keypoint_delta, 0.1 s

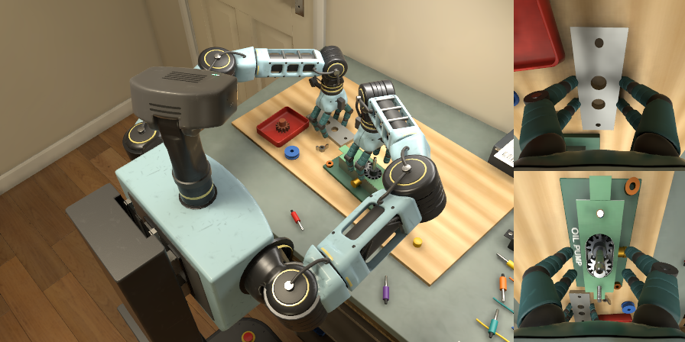R 201 948 847, 1 100 0, -81 1 -58, 70, tips 19 -43 132, 19 43 131, -19 43 131, -19 -43 131. L 127 1007 1057, 0 100 0, 83 0 56, 52, tips 19 33 130, 19 -35 131, -19 -35 131, -19 33 131. Base. Camera 1033, -7 75 66, 100 9 0

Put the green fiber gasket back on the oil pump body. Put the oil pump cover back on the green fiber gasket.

R500496500503499502496499497t500500500i500500500m500501500 L500493501489499491513499508t500484497i500527494m500526494r500475494 B500500500
